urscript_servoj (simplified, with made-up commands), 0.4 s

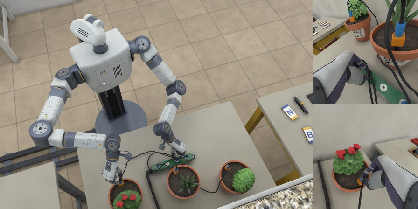R joints 102 41 -104 100 56 -88 131, 642 -233 224, 30 15 -94, 46 -89 0, 0, tips 15 37 124, 16 54 125, 7 44 68, -10 41 61, -22 40 55. L joints 49 18 -52 89 9 -92 98, 663 105 87, 25 -23 -94, -68 -73 0, 0, tips 15 -36 124, 15 -59 126, 6 -43 75, -10 -40 66, -22 -39 59. Torso joints 672. Base. Camera 1007 -219 1540, -42 24 -87, 52 85 -1
right: servoj([1.7782, 0.7162, -1.8229, 1.7462, 0.9844, -1.5320, 2.2778])
right: rq_move(255)
right: set_thumb([0.015, 0.037, 0.124])
right: set_index([0.016, 0.054, 0.125])
right: set_middle([0.007, 0.044, 0.068])
right: set_ring([-0.010, 0.041, 0.061])
right: set_little([-0.022, 0.040, 0.055])
left: servoj([0.8482, 0.3121, -0.9027, 1.5493, 0.1574, -1.6075, 1.7079])
left: rq_move(254)
left: set_thumb([0.015, -0.036, 0.124])
left: set_index([0.015, -0.059, 0.126])
left: set_middle([0.006, -0.043, 0.075])
left: set_ring([-0.010, -0.040, 0.066])
left: set_little([-0.022, -0.039, 0.059])
set_torso([0.672])
set_base([0.000, 0.000, 0.0000])

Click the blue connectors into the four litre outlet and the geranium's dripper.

right: servoj([1.7632, 0.7139, -1.8268, 1.7411, 0.9729, -1.5226, 2.2840])
right: set_thumb([0.015, 0.043, 0.122])
right: set_index([0.017, 0.049, 0.123])
right: set_middle([0.007, 0.044, 0.067])
right: set_ring([-0.011, 0.041, 0.060])
right: set_little([-0.021, 0.040, 0.054])
left: servoj([0.8404, 0.3114, -0.9046, 1.5340, 0.1528, -1.5889, 1.7090])
left: set_thumb([0.015, -0.037, 0.124])
left: set_index([0.015, -0.057, 0.125])
left: set_middle([0.006, -0.043, 0.074])
left: set_ring([-0.010, -0.041, 0.066])
left: set_little([-0.021, -0.039, 0.060])
set_base([0.000, 0.000, 0.0002])
